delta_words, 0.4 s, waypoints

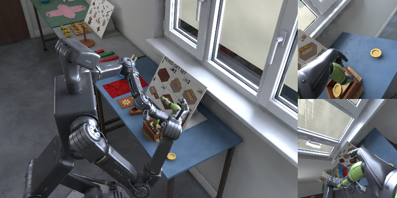R 107 858 1047, -37 -3 93, 83 44 35, 96, tips 15 -12 123, 21 106 124, 4 106 125, -13 107 122, -28 104 102. L 71 1175 1173, 5 100 -5, -100 5 -8, 34, tips 15 -13 124, 15 -81 125, 7 -43 74, -10 -40 66, -21 -39 60. Base. Camera 1268, 0 63 78, 100 0 0

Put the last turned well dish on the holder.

R right 0 tipaway 0 L right 47 down 37 near 117 tipnear 22 ccw 10 tipright 2 open 1t500500500i500500500m500500500r500500499l501500499 B500500500
